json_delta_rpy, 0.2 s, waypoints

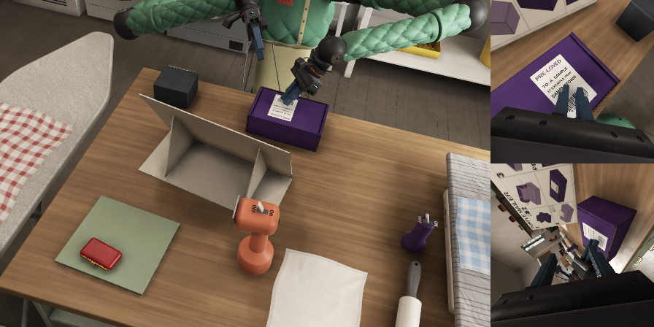R 710 -104 206, 83 37 -41, -47 8 -88, 60. L 791 4 96, 26 -51 -82, -90 -44 0, 14. Base. Camera 1940 -71 1060, -66 -2 -75, -13 99 9

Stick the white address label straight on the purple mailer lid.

{"right": {"position": {"x": -0.8, "y": 1.2, "z": 0.9}, "rotation": {"roll": 0.0, "pitch": -0.1, "yaw": 0.0}}, "left": {"position": {"x": -15.3, "y": 3.2, "z": -7.2}, "rotation": {"roll": 0.0, "pitch": 0.1, "yaw": 0.0}}}
